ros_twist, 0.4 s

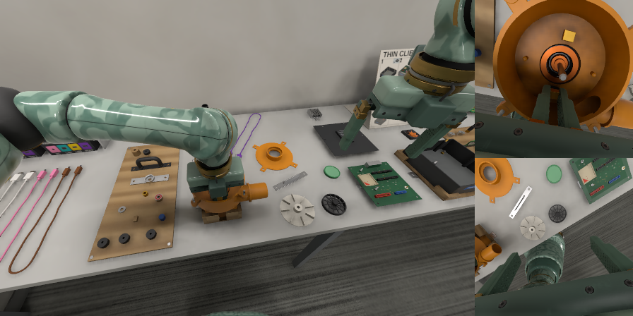R 418 -267 1057, 0 0 -100, -17 -98 0, 110. L 402 44 897, 0 0 -100, 17 -99 1, 13. Base. Head 0 48. Camera 179 0 1290, 67 0 -74, 0 -100 0

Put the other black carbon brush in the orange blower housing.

right_twist: {linear: {x: 0.000, y: 0.000, z: 0.000}, angular: {x: 0.00, y: 0.00, z: 0.00}}
right_gripper: {position: 0.110}
left_twist: {linear: {x: 0.000, y: 0.000, z: -0.029}, angular: {x: 0.00, y: 0.00, z: 0.00}}
left_gripper: {position: 0.000}
cmd_vel: {linear: {x: 0.000, y: 0.000}, angular: {z: 0.000}}
head: {pan: 0.00, tilt: 0.00}
